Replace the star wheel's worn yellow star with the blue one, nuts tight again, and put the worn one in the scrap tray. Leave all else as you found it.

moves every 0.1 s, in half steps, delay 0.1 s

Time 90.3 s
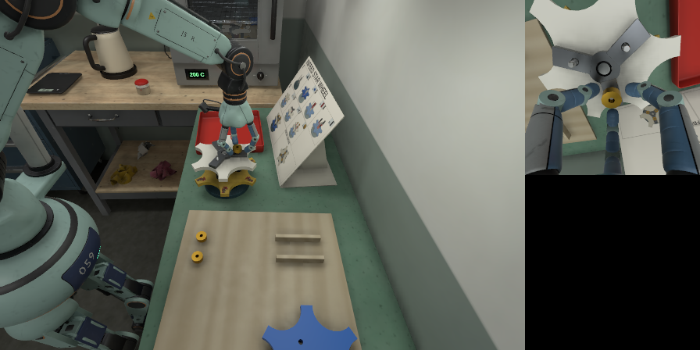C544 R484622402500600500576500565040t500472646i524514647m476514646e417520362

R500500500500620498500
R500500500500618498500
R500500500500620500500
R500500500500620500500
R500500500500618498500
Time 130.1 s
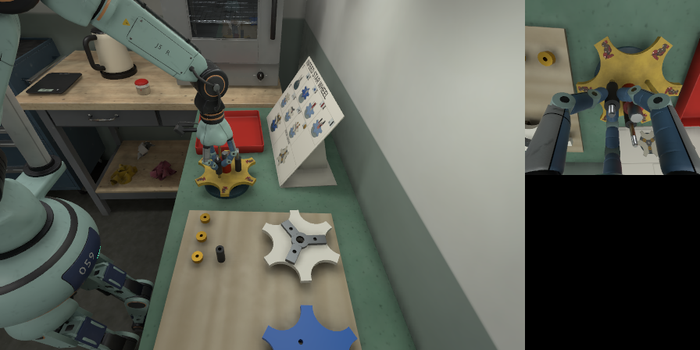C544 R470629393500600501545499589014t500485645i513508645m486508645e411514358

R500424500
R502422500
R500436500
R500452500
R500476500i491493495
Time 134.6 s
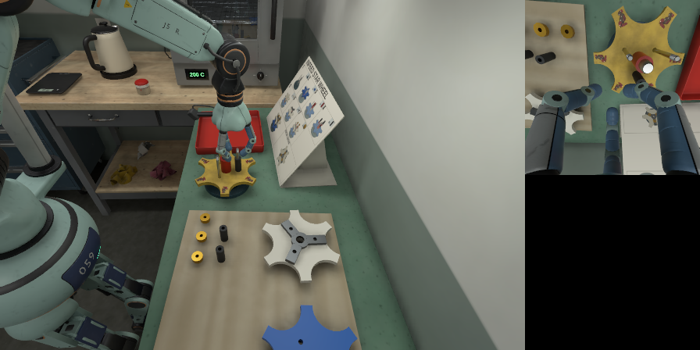C544 R482615390500600500545500589033t500475647i521512646m478512647e412513354

R507502561
R504504537
R502504518
hold
hold
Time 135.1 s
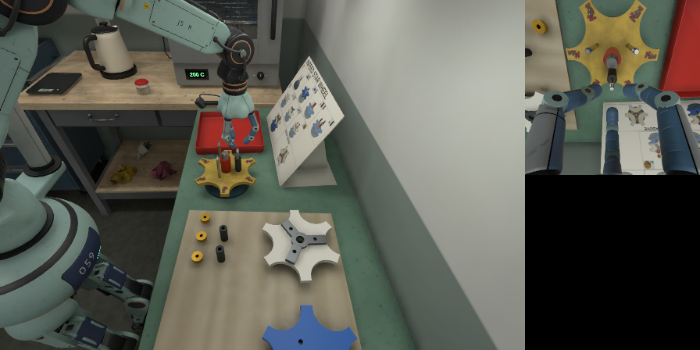C544 R484616402500600500545500589033t500475647i521512646m478512647e415518361

hold
R500520498
R500542498
R500558500
R500560500
R500552500
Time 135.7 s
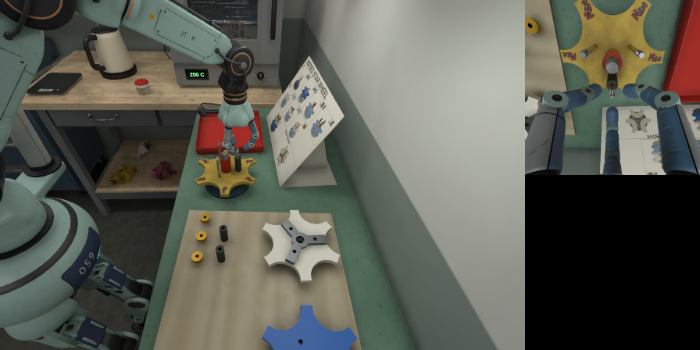C544 R484623402500600500545500589033t500475647i521512646m478512647e417520362

R500538500
R500530500
R500526500
R500516500
R500506500
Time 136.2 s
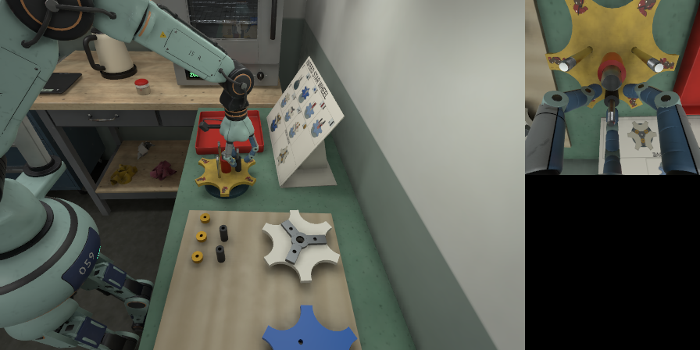C544 R484634402500600500545500589033t500475647i521512646m478512647e421524364

hold
Rt500506500i495497500m506497500
Rt500512500i490494500m511494500
Rt500511500i490494500m511494500
Rt500503499i496498499m504498498
Rt500505496i494496496m507496495
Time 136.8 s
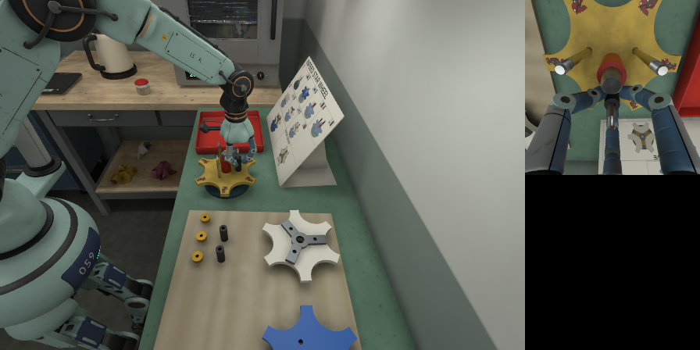C544 R484635402500600500545500589017t500484647i514508647m486508647e421524364

Rt500509494i489493492m511493492
Rt500510495i489493493m512493493
R500496500t500508496i491495495m509495495
R500492500t500506498i494496497m506496497
R500480500
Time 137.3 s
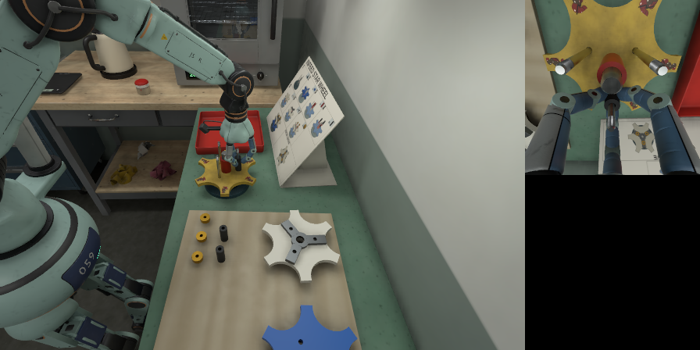C544 R484635402500600500545500589014t500484646i513508645m487507645e421524364

R500466500
R500444500
R500428500
R500422500
R500424500
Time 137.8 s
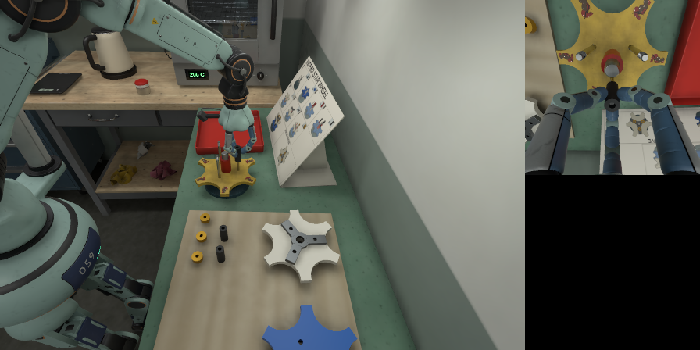C544 R484623402500600501545499589015t500484646i513508646m487507646e417520362

R500436500t500508496i492494495m508495496
R500454500t500507497i493495496m507496497
R502474500m506496497
Rt500506497i494495497
R500500500
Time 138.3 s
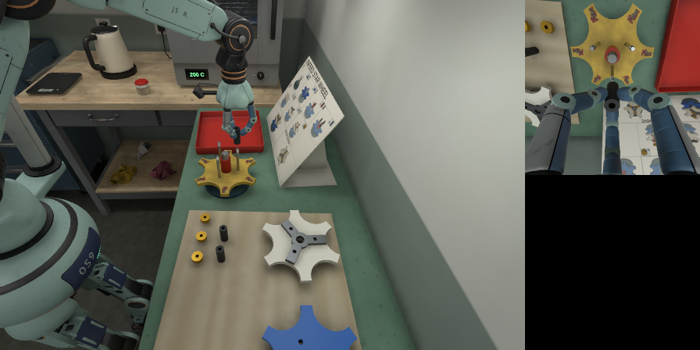C544 R484608402500600501545499589015t500484646i513508645m487508646e413516360

hold
R498500496
R496500477
R495500455
R490500424
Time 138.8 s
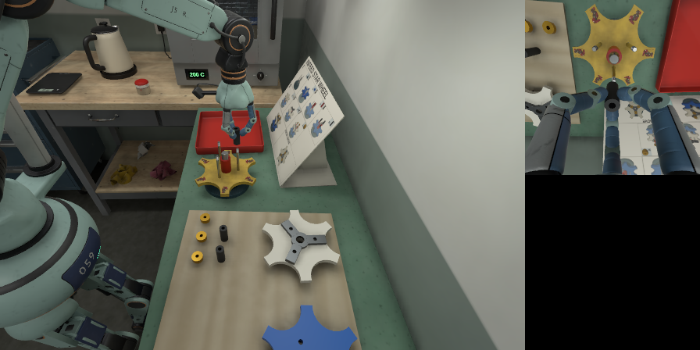C544 R483608400500600500545500589015t500484646i514508646m487507646e412515359

R485500400
R485504386t500507497i493494496m507495496
R483512383t500508497i491494495m508495496
R485534398t500509496i490493494m510494495
R489558416i489493494
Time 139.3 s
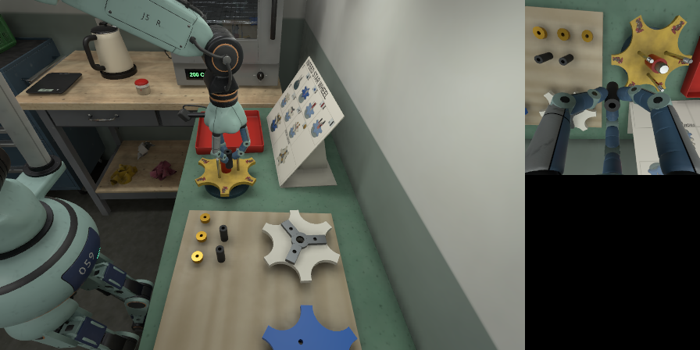C544 R480609374500600501545499589015t500484646i514508646m487507646e406508347

R494582445
R497594472
R499598490
R498596498
R498580500
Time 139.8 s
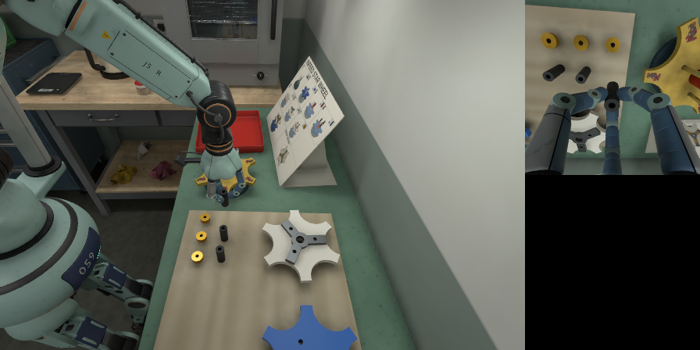C544 R478631361500600500545500589014t500484646i513508645m487507646e413512344

R500560500t500507497i492494496m507495496
R500542500t500502499i497498499m503498499
R500526500t500499500i501501500m499501500
R500512500t500497500i503502500m497502500
Rt500495500i504502500m496503500
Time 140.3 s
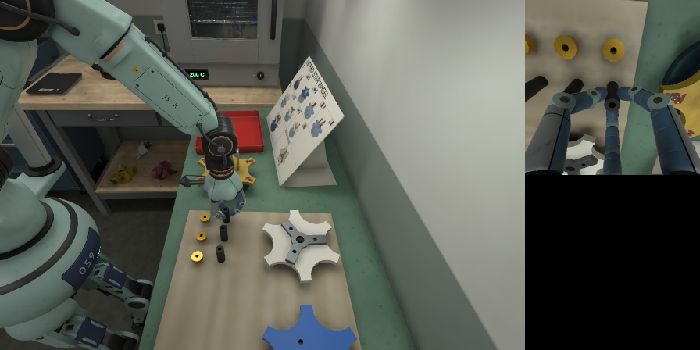C544 R478646361500600500545500589016t500483646i514508646m486508646e421519346

Rt500492500i507504500m493504500
Rt500494500
Ri504502501m496502501
R500496500
R500478500
